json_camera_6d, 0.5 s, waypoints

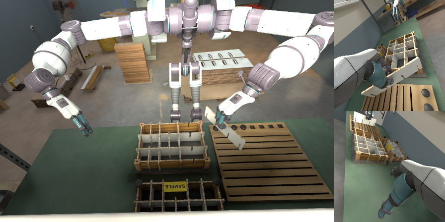R -421 67 794, 5 70 71, 75 44 -49, 119, tips 21 -14 152, 30 130 154, 6 130 155. L 262 53 751, 2 72 69, 88 -34 32, 1, tips 22 -47 153, 30 -69 154, 6 -68 155. Base. Camera 772, -6 -70 -71
{"right": {"position": [-0.421, 0.067, 0.794], "rotation": [0.655, -0.561, 0.506, 0.754, 0.438, -0.491], "gripper": 0.119, "thumb": [0.021, -0.014, 0.152], "index": [0.030, 0.130, 0.154], "middle": [0.006, 0.130, 0.155]}, "left": {"position": [0.262, 0.053, 0.751], "rotation": [-0.468, -0.604, 0.644, 0.883, -0.340, 0.323], "gripper": 0.001, "thumb": [0.022, -0.047, 0.153], "index": [0.030, -0.069, 0.154], "middle": [0.006, -0.068, 0.155]}, "base": [0.000, 0.000, 0.000]}

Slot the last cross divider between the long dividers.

{"right": {"position": [-0.421, 0.067, 0.794], "rotation": [0.655, -0.561, 0.506, 0.753, 0.437, -0.491], "gripper": 0.119, "thumb": [0.021, -0.014, 0.152], "index": [0.030, 0.130, 0.154], "middle": [0.006, 0.130, 0.155]}, "left": {"position": [0.116, 0.085, 0.758], "rotation": [0.001, -0.714, 0.700, 1.000, -0.004, -0.005], "gripper": 0.000, "thumb": [0.022, -0.059, 0.149], "index": [0.030, -0.062, 0.152], "middle": [0.006, -0.064, 0.153]}, "base": [0.000, 0.000, 0.000]}
